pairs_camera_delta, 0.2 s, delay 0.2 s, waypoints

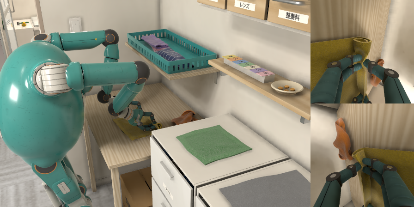R -12 107 1688, 76 35 55, -50 85 16, 1, tips 0 -10 144, 12 8 145, -12 7 145. L -85 51 1813, 77 37 51, 51 -85 -16, 1, tips 0 10 144, 12 -9 145, -12 -8 145. Base. Camera 868, -3 -90 -43

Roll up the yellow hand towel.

R: position x=-9 y=+6 z=-1 rotation rx=-1.3 ry=-1.7 rz=+3.4 grip=-1 thumb thumb_x=+0 thumb_y=+13 thumb_z=-6 index index_x=+0 index_y=-9 index_z=-3 middle middle_x=+0 middle_y=-8 middle_z=-4 | L: position x=-9 y=+6 z=+0 rotation rx=-2.0 ry=-1.5 rz=+3.2 grip=-1 thumb thumb_x=+0 thumb_y=-13 thumb_z=-6 index index_x=+0 index_y=+9 index_z=-4 middle middle_x=+0 middle_y=+8 middle_z=-3 | base forward=+1 left=+0 turn_left=+0.0
